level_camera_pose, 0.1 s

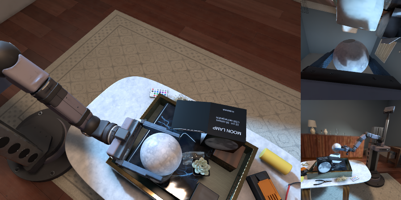R 40 583 154, 90 -15 -41, 42 2 91, 120. Camera 1287, -1 86 50, 100 1 0
R510646288590485459542502591120

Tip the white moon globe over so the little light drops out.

R510646288590484460539486591113
